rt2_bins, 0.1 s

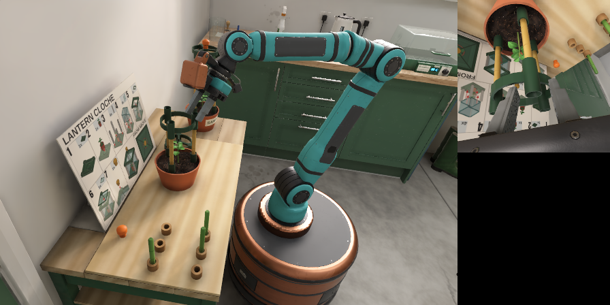R 457 255 262, 38 46 -80, -78 63 0, 41. Camera 282 994 675, 7 -81 -58, -98 -15 10

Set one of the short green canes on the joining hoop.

0 124 126 134 128 128 128 161
